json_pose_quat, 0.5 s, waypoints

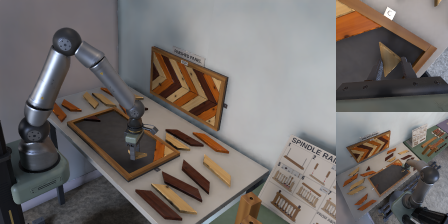R 368 -231 52, 1 0 -100, -84 -54 -1, 43. Base. Camera -322 -1102 888, 62 62 -49, 73 -68 6
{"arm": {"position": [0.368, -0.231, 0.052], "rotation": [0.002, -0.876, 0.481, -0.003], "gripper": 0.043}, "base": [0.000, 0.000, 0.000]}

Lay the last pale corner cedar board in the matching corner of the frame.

{"arm": {"position": [0.331, -0.251, 0.040], "rotation": [0.002, -0.919, 0.393, -0.001], "gripper": 0.033}}
